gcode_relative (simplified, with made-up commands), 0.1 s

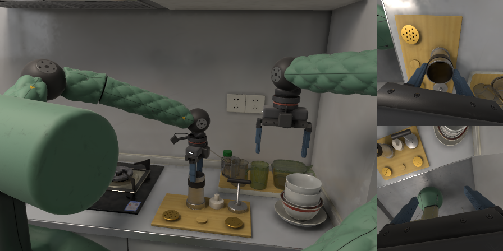R 615 -356 331, 0 0 -100, 0 -100 0, 110. L 805 -84 138, 0 0 -100, 99 -15 0, 60. Camera -200 -283 618, 94 22 -27, 23 -97 2

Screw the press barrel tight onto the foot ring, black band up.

T2 G91 G1 X-0.1 Y-0.4 Z-1.0 A0.0 B0.1 C-12.5 S50.0
